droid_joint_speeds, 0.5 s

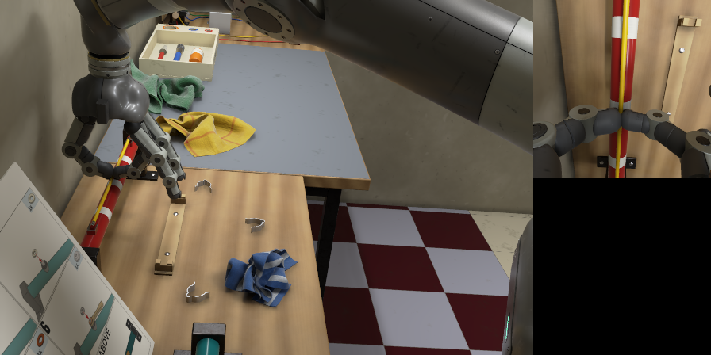R joints -14 67 -51 63 26 83 98, 757 -118 109, 0 0 -100, -91 -42 0, 0, tips 0 -13 157, 30 100 174, 0 8 160, -30 100 174. Torso joints 837. Base. Camera 235 560 586, 31 -82 -48, -91 -40 9

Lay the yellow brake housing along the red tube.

[-0.02, 0.04, -0.04, 0.00, 0.06, 0.00, -0.02, 1.00, 0.000, -0.002, 0.002, 0.000, 0.000, 0.000, 0.000, 0.002, 0.001, 0.000, 0.000, 0.000, 0.000, 0.000, 0.000, 0.000]
